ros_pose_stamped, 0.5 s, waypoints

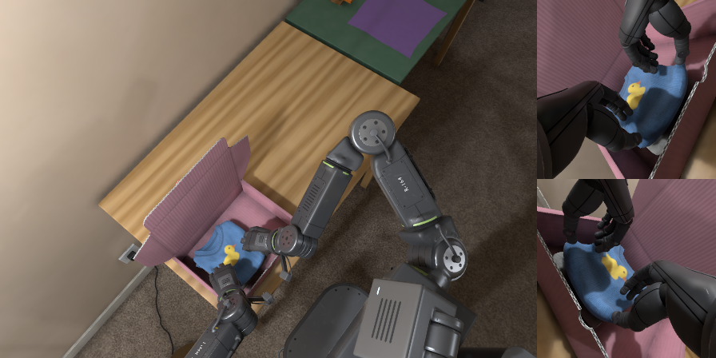R 424 8 77, 7 0 -100, 90 43 7, 26, tips 12 20 104, 18 59 105, 4 59 105, -10 59 102, -24 61 92. L 423 112 77, 7 0 -100, -90 42 -7, 27, tips 12 -19 105, 18 -59 105, 4 -59 106, -11 -60 102, -23 -60 92. Base. Camera 215 143 1116, 28 -28 -92, -76 -64 -4
right_pose: {position: {x: 0.4237, y: 0.0083, z: 0.0771}, orientation: {x: 0.535, y: 0.844, z: 0.020, w: 0.031}}
right_gripper: {position: 0.0261}
right_thumb: {thumb_x: 0.0120, thumb_y: 0.0200, thumb_z: 0.1041}
right_index: {index_x: 0.0176, index_y: 0.0589, index_z: 0.1053}
right_middle: {middle_x: 0.0037, middle_y: 0.0586, middle_z: 0.1051}
right_ring: {ring_x: -0.0104, ring_y: 0.0592, ring_z: 0.1021}
right_little: {little_x: -0.0235, little_y: 0.0610, little_z: 0.0918}
left_pose: {position: {x: 0.4229, y: 0.1124, z: 0.0769}, orientation: {x: -0.538, y: 0.842, z: -0.020, w: 0.029}}
left_gripper: {position: 0.0270}
left_thumb: {thumb_x: 0.0121, thumb_y: -0.0194, thumb_z: 0.1047}
left_index: {index_x: 0.0178, index_y: -0.0590, index_z: 0.1054}
left_middle: {middle_x: 0.0038, middle_y: -0.0591, middle_z: 0.1055}
left_ring: {ring_x: -0.0109, ring_y: -0.0596, ring_z: 0.1024}
left_little: {little_x: -0.0235, little_y: -0.0603, little_z: 0.0919}
base: {forward: 0.0000, left: 0.0000, turn_left: 0.000}

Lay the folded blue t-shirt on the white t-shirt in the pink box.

right_pose: {position: {x: 0.4236, y: 0.0086, z: 0.0866}, orientation: {x: 0.535, y: 0.844, z: 0.020, w: 0.031}}
right_gripper: {position: 0.0265}
right_thumb: {thumb_x: 0.0122, thumb_y: 0.0198, thumb_z: 0.1041}
right_index: {index_x: 0.0176, index_y: 0.0590, index_z: 0.1053}
right_middle: {middle_x: 0.0037, middle_y: 0.0581, middle_z: 0.1051}
right_ring: {ring_x: -0.0103, ring_y: 0.0586, ring_z: 0.1020}
right_little: {little_x: -0.0235, little_y: 0.0611, little_z: 0.0918}
left_pose: {position: {x: 0.4238, y: 0.1121, z: 0.0870}, orientation: {x: -0.537, y: 0.843, z: -0.020, w: 0.029}}
left_gripper: {position: 0.0269}
left_thumb: {thumb_x: 0.0123, thumb_y: -0.0195, thumb_z: 0.1048}
left_index: {index_x: 0.0178, index_y: -0.0587, index_z: 0.1055}
left_middle: {middle_x: 0.0039, middle_y: -0.0589, middle_z: 0.1055}
left_ring: {ring_x: -0.0109, ring_y: -0.0592, ring_z: 0.1024}
left_little: {little_x: -0.0235, little_y: -0.0596, little_z: 0.0919}
base: {forward: 0.0000, left: 0.0001, turn_left: 0.000}
